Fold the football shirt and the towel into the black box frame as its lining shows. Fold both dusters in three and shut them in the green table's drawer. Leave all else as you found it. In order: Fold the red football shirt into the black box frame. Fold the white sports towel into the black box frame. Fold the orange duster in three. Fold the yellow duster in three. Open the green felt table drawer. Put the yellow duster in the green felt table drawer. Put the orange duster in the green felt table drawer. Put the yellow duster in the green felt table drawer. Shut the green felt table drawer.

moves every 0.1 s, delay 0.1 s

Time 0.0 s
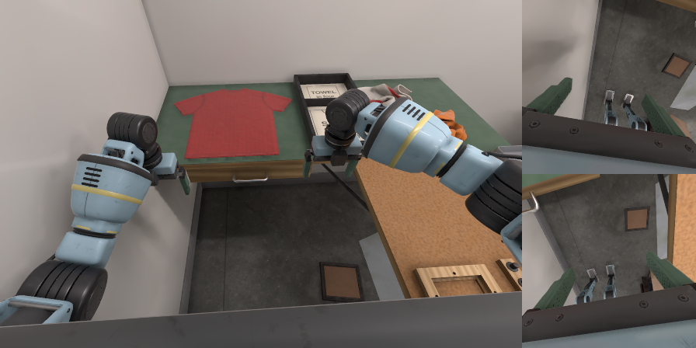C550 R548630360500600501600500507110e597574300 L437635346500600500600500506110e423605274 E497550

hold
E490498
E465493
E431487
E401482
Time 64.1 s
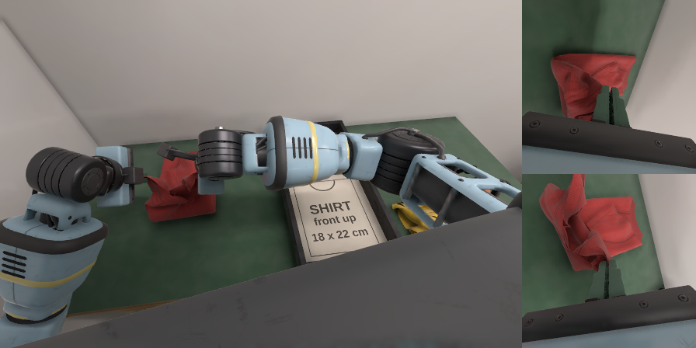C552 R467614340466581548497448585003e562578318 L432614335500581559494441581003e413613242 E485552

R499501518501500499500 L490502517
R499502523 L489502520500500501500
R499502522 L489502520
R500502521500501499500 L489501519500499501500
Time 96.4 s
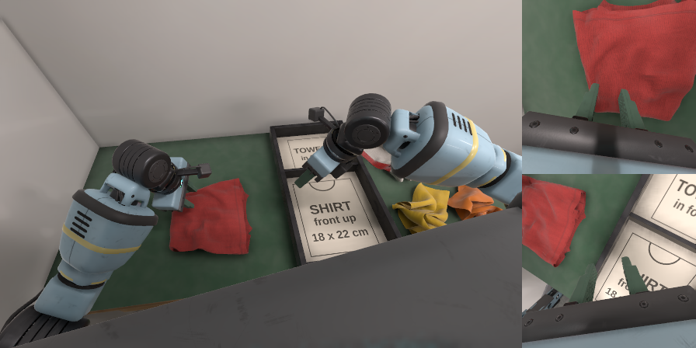C552 R528617338465593514565513575040e616578298 L462632330517595528498529404032e422612250 E485552

L531506476494496489500
L528508477490497493500
L528509477488497494500e522508494
L528509476488496494497
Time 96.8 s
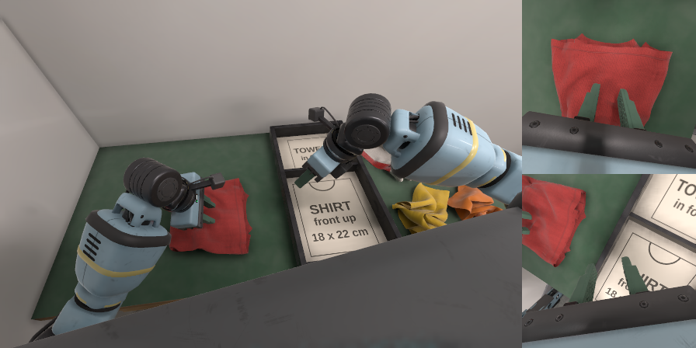C552 R528617338466593514565513575040e616578298 L475635320529594519507518402029e431617245 E485552

L528509476488496494500
L526507478489497494500e513504494
L516505487493498496500e505501497
L505502496
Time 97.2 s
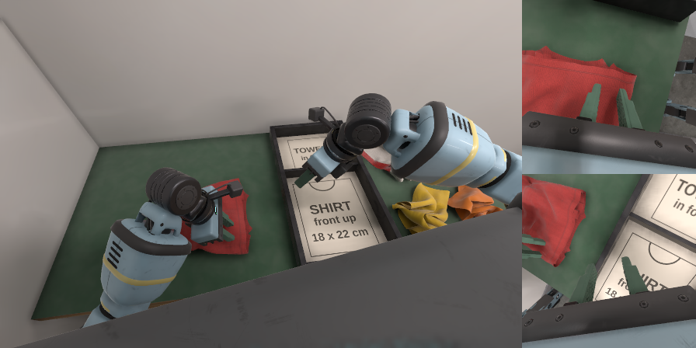C552 R528616338465593514565513575040e616578298 L486638310537593506513501401026e436619243 E485552

hold
hold
L502506500
L504511501
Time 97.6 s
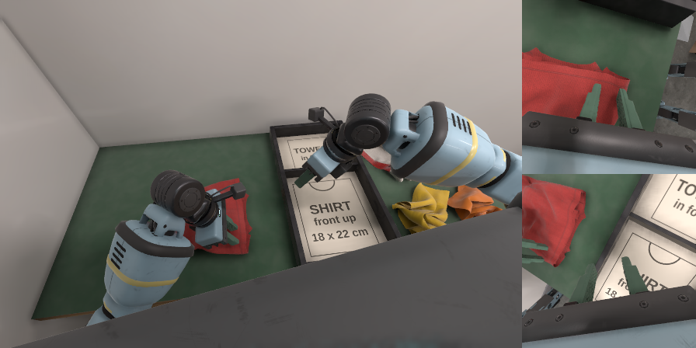C552 R528617338466593514565513575040e616578298 L487639310538593505514500401026e436619243 E485552

L504513501
L504511501
L502507501
hold
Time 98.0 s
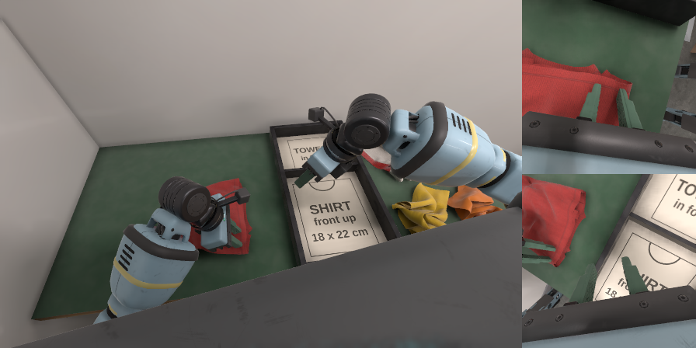C552 R528617338466593514565513575040e616578298 L489644310538593505514500401026e437619242 E485552

L500500500
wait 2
L500501500
L500502500
L500503500
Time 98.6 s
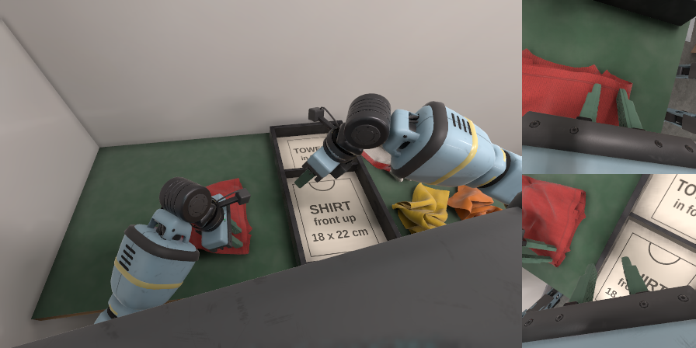C552 R528617338466593514565513575040e616578298 L489644310538593505514500401026e437620242 E485552

L500503500
L500503500
L500502500
L500502500
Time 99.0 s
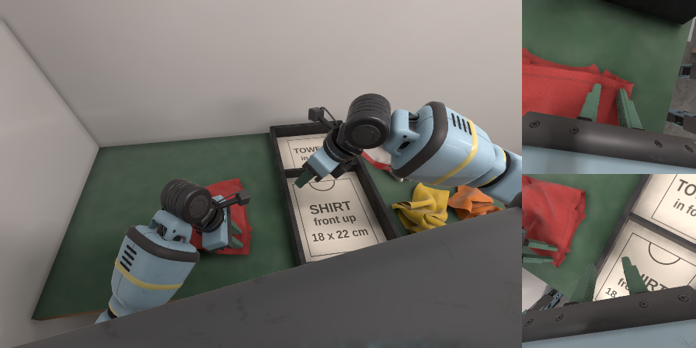C552 R528617338466593514565513575040e616578298 L489646310537593505513500401026e437620241 E485552

L500502500
L500503500
hold
hold
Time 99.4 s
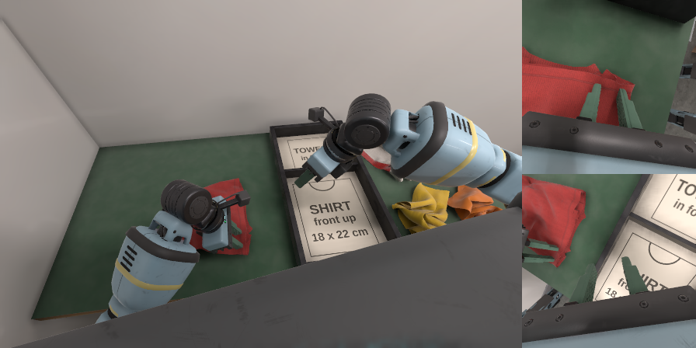C552 R528617338466593514565513575040e616578298 L489646310538593505513500401026e437620241 E485552

L500501500
L500502500
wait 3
L500502500
hold
hold
L500502500500500500497
hold
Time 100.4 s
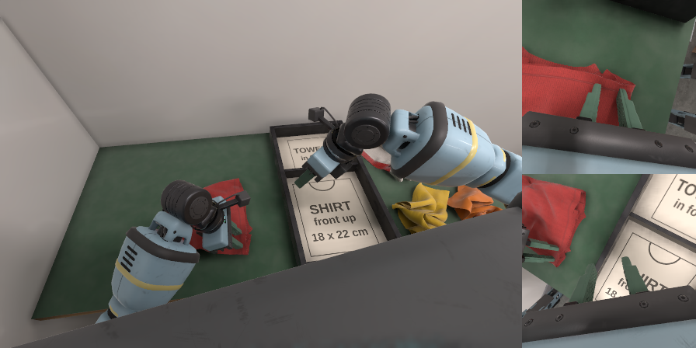C552 R528617338466593514565513575040e616578298 L489647310538592505513500401023e437620241 E485552

L500502500499500500497
hold
L500502500500500501497
hold
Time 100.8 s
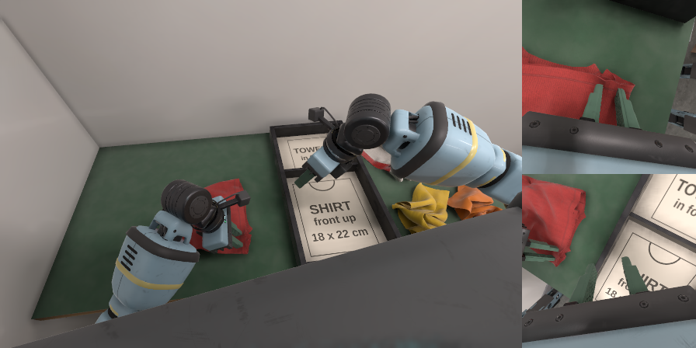C552 R528617338466593514565513575040e616578298 L489647310537593505513500401019e437620241 E485552

L500502501500500500497
hold
hold
hold
L500501501500500500496
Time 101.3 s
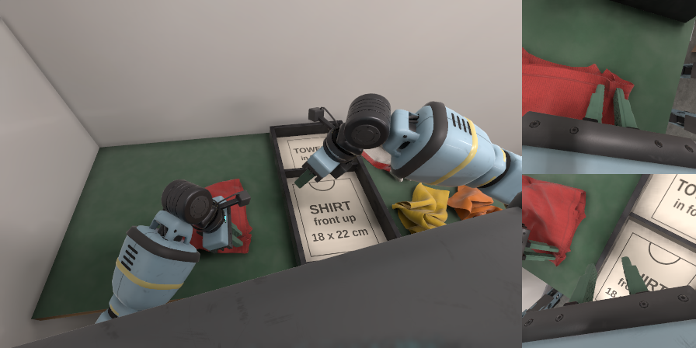C552 R528617338466593514565513575040e616578298 L489647311538593505513500401016e437620242 E485552

L499502501
hold
hold
L500502501500499501497
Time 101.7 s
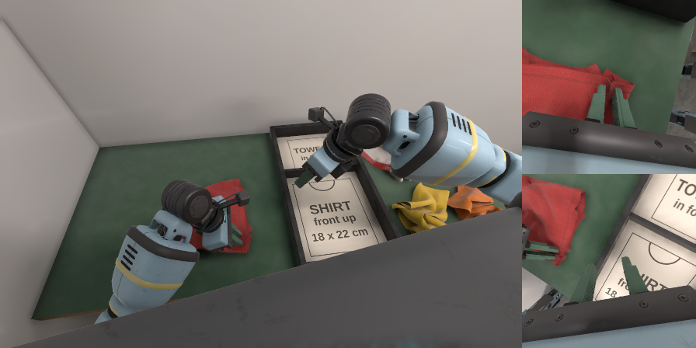C552 R528617338465593514565513575040e616578298 L489647311538592505513500401013e437620242 E485552

hold
L500502500500500500500
hold
L500502501500500500497
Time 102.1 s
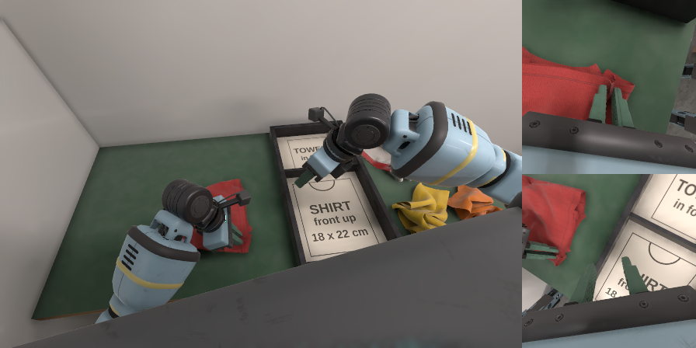C552 R528617338466593514565513575040e616578298 L489647311537593505513500401010e437620242 E485552

L500502501500500500506
hold
hold
L499502500500500500497
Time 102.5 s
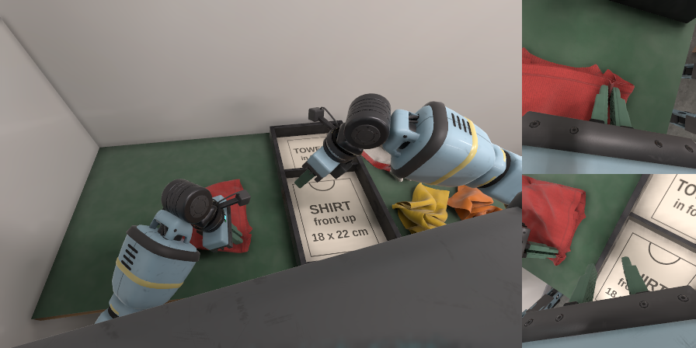C552 R528617338466593514565513575040e616578298 L489647311538593505513500401006e437620242 E485552

hold
L500503501
L500502501500500501504
L500502501500500501495
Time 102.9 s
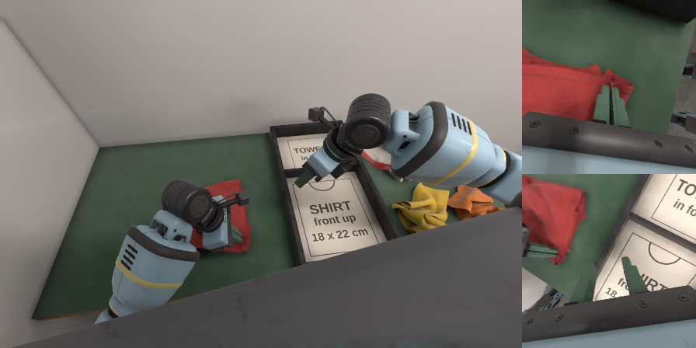C552 R528617338466593514565513575040e616578298 L489647311537593505513500401003e437619242 E485552

hold
hold
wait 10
L499497503502499499500
L499492505504498498500
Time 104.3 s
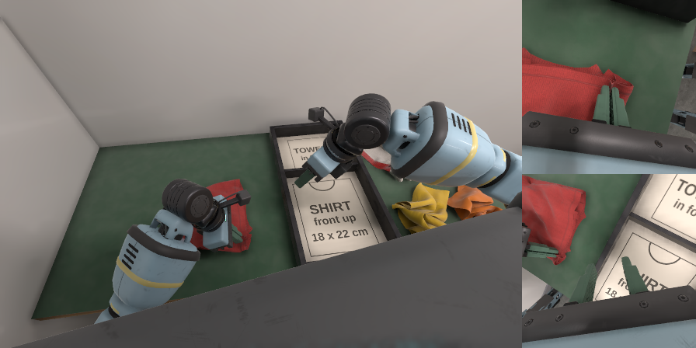C552 R528617338466593514565513575040e616578298 L489647311537593505513500401002e437619242 E485552

L499489506505498498500
L499488506505499499500
L499488506505499499500
L499488507506499498500
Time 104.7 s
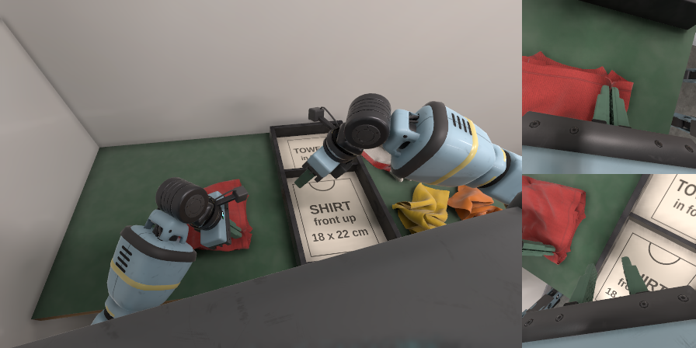C552 R528617338465593514565513575040e616578298 L488643313539591512515506401002e436620241 E485552

L498488509506499499500
L498488511506499500500
L498488513506498501500
L498488513506498501500
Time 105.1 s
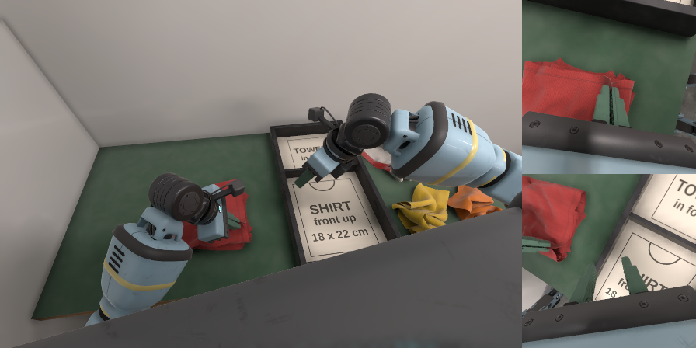C552 R528617338465593514565513575040e616578298 L487637318540589522517516403002e435619243 E485552

L498488513506499501500
L498488513506499501500
L498488512506499501500
L498489511505499501500
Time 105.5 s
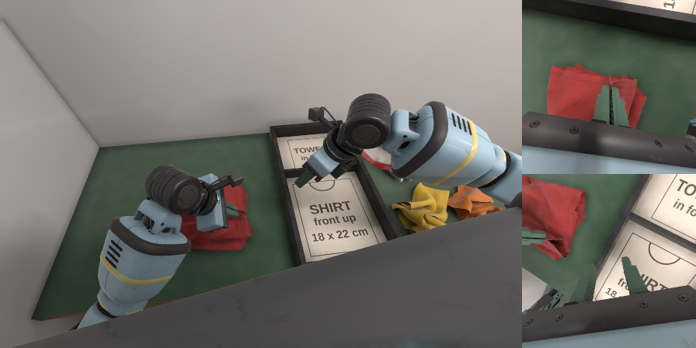C552 R528617338466593514565513575040e616578298 L486631324538588530519525405002e434617246 E485552

L499493507503499501500
hold
L500500501
hold
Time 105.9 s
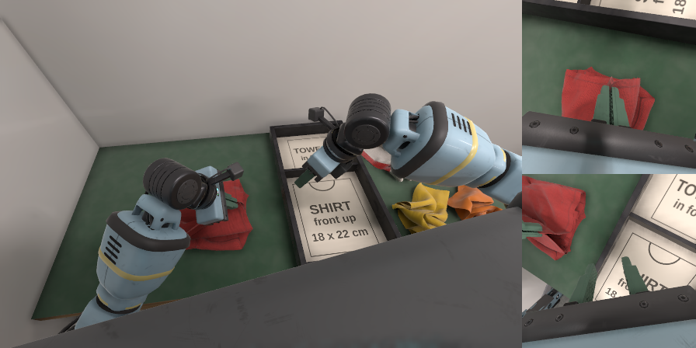C552 R528617338466593514565513575040e616578298 L486629326536587534520528406002e434617247 E485552

L500500500
hold
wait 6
L497500507
L494500515
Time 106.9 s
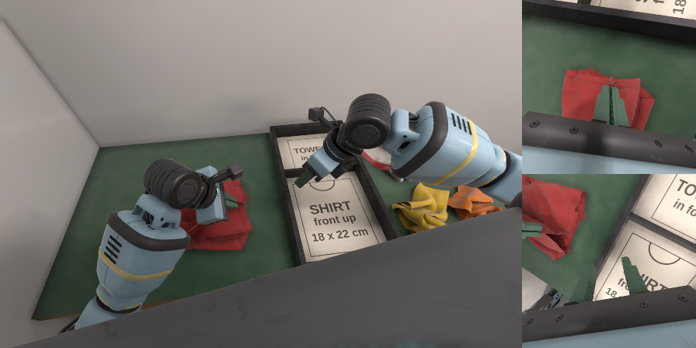C552 R528617338465593514565513575040e616578298 L486629326536587534520528406002e434616247 E485552

L493500518
L494501516501501499500
L497506506502500500500
L499511496503499501500
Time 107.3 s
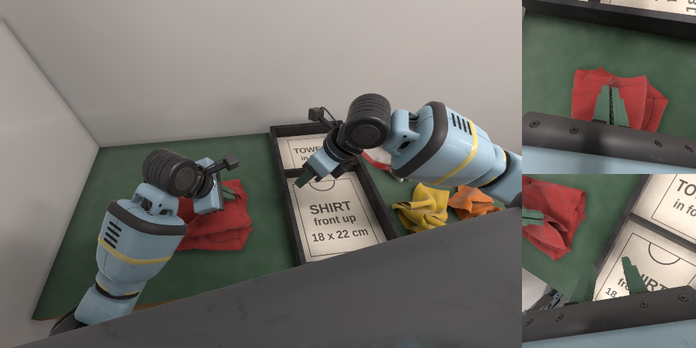C552 R528617338466593514565513575040e616578298 L483629333537586534519529406002e433615250 E485552

L502513490504499500500
L502513489504499500500e501511480
L502511487504499501500
L503508485505499501500
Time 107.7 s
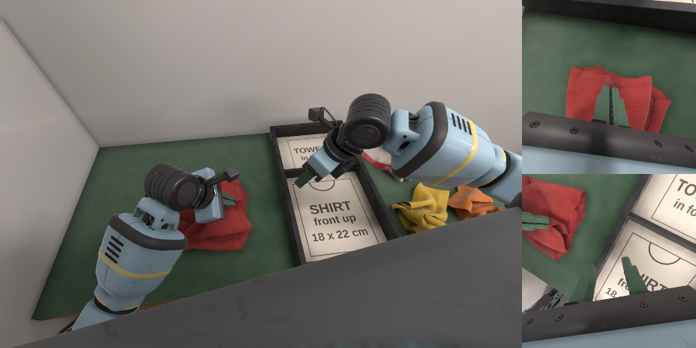C552 R528617338466593514565513575040e616578298 L484635329536585539521534408002e433619242 E485552

L503507484505499501500
L503507483504499501500
L502507483504499501500
L503507484504500500500
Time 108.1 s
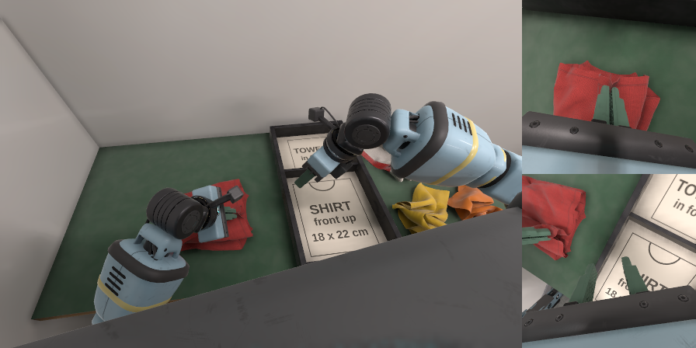C552 R528617338465593514565513575040e616578298 L485638322534582546521541411002e432622233 E485552

L503507484504500500500
L502507486
L502507488502499500500
L503507488
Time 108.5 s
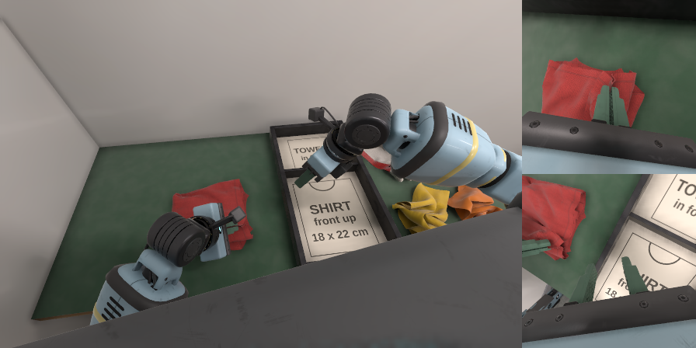C552 R528617338465593514565513575040e616578298 L486640316534580549522545413002e431624227 E485552

L503508487502500500500
L502507488
L501504493501500500500
hold
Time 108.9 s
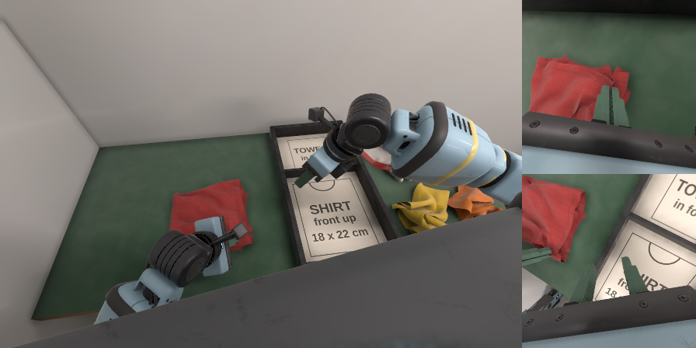C552 R528617338466593514565513575040e616578298 L487643310533579552522547414002e430625220 E485552

hold
hold
R491504494502493502497 L497493503498500500500
R483508487503486504494 L495486507497501500500
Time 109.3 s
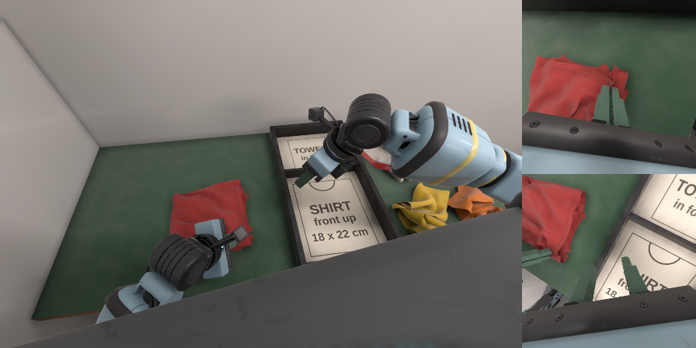C552 R526617337464592514562513578038e616579298 L487642311533579551522546414002e430625221 E485552

R480510485504483505500 L494483509497501500500
R480509485504483505497 L493483509496501500500
R480509485504484505500 L494483508496501500500
R480509485504484506497 L493483509496500500500e503496517
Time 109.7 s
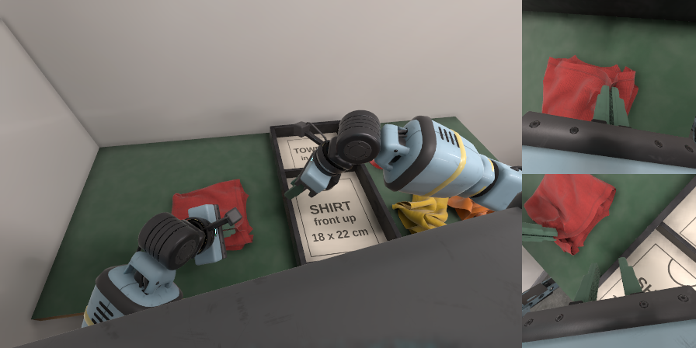C552 R517621330454589509539511591031e614582297 L484635314534582546521541411002e429623229 E485552

R480509485504483506500 L490486510
R481509485503484505500 L486488512
R483510486503486504500 L484489512499500501500
R485510488503488504500 L483488512
